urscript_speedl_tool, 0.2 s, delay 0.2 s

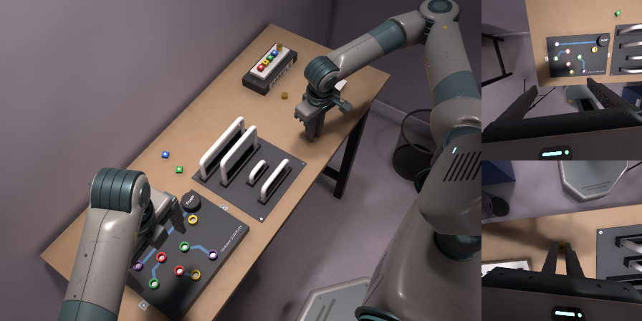R 159 1051 763, 0 100 0, -78 0 -62, 18. L -206 800 300, 0 100 0, 52 0 85, 128. Base. Camera 1065, -5 84 54, 100 6 0

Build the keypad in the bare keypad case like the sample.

speedl(in_tool([-0.020, -0.027, -0.100, 0.00, 0.01, 0.22]), a=5) # right
rq_move(253) # right
speedl(in_tool([0.000, 0.000, 0.000, 0.00, 0.00, 0.00]), a=5) # left
rq_move(0) # left
set_base([0.000, 0.000, 0.00])
